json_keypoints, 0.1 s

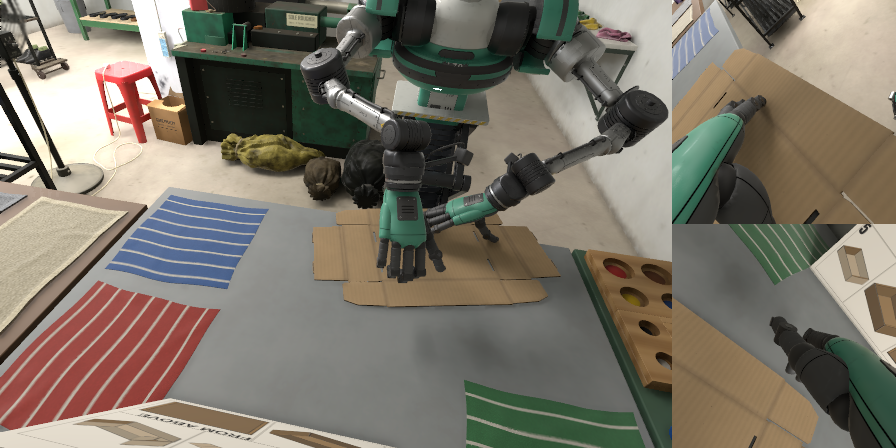R 658 -75 875, -16 -6 -99, 95 27 -17, 0, tips 65 96 80, 23 81 105, 4 84 111, -13 78 106, -32 69 91. L 476 51 792, 1 4 -100, 5 100 4, 96, tips 13 37 106, 27 -144 97, 4 -154 99, -18 -145 97, -39 -124 84. Base. Camera 1157 -123 1357, -75 -12 -65, -19 98 5
{"right": {"points": [676.3, -67.3, 993.0, 648.2, -77.6, 876.4, 667.2, -72.3, 873.0], "thumb": [64.7, 95.9, 79.6], "index": [23.2, 80.7, 104.6], "middle": [4.5, 84.3, 110.9], "ring": [-13.3, 78.3, 105.7], "little": [-32.1, 68.9, 91.5]}, "left": {"points": [474.3, 45.9, 912.4, 478.4, 108.6, 794.8, 472.8, -7.1, 790.1], "thumb": [13.4, 36.9, 105.7], "index": [26.6, -143.8, 96.8], "middle": [4.0, -153.9, 98.7], "ring": [-17.9, -144.8, 97.2], "little": [-38.9, -124.3, 84.1]}, "base": [0.0, 0.0, 0.000]}

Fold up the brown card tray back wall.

{"right": {"points": [676.7, -67.6, 992.7, 648.5, -77.8, 876.1, 667.4, -72.5, 872.8], "thumb": [64.1, 96.1, 79.4], "index": [23.0, 81.1, 105.4], "middle": [4.4, 84.3, 110.9], "ring": [-13.5, 78.8, 105.8], "little": [-32.2, 68.8, 91.4]}, "left": {"points": [472.3, 46.4, 909.0, 476.8, 109.6, 791.7, 470.2, -6.1, 786.5], "thumb": [15.3, 36.7, 106.4], "index": [26.5, -143.7, 96.8], "middle": [3.3, -150.7, 102.6], "ring": [-18.0, -144.9, 97.1], "little": [-39.3, -125.1, 82.5]}, "base": [0.1, 0.0, 0.000]}
